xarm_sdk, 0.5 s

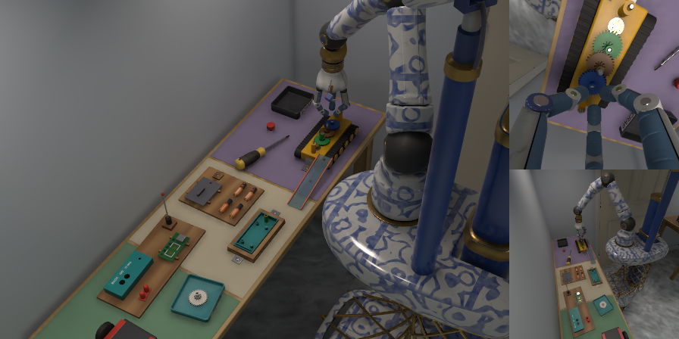R 388 -262 879, -1 1 -100, 99 -12 -1, 17, tips 0 -16 147, 14 8 146, -14 8 146. Base. Camera -288 1042 2102, 42 -57 -70, -84 -55 -6
arm.set_servo_cartesian([387.8, -261.9, 878.5, -179.5, -0.6, 82.9])
arm.set_gripper_position(100)
arm.move_thumb(0.0, -16.1, 146.7)
arm.move_index(14.2, 8.0, 146.4)
arm.move_middle(-14.4, 8.4, 146.3)
base.move(0.0, 0.0, 0.0)

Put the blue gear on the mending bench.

arm.set_servo_cartesian([388.1, -266.6, 872.3, -179.6, -0.2, 83.0])
arm.set_gripper_position(102)
arm.move_thumb(0.0, -15.9, 146.3)
arm.move_index(14.5, 8.4, 146.0)
arm.move_middle(-14.6, 8.3, 146.0)
